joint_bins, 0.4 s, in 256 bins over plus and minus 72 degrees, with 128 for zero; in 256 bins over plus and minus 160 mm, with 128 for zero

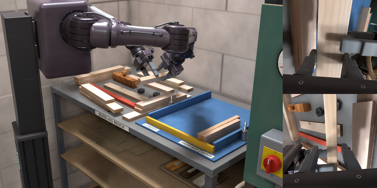R joints 84 20 -95 74 -51 31 -45, 525 79 174, -19 68 -71, 19 -68 -70, 43. L joints 98 58 -120 112 -24 13 -20, 486 90 161, 19 -69 -70, 19 -68 71, 49. Torso joints 816. Base. Camera -248 -1330 685, 40 84 -36, 90 -43 -1

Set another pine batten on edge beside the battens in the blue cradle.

128 128 128 128 128 128 128 101 129 129 128 130 128 125 128 92 128 128 128 128
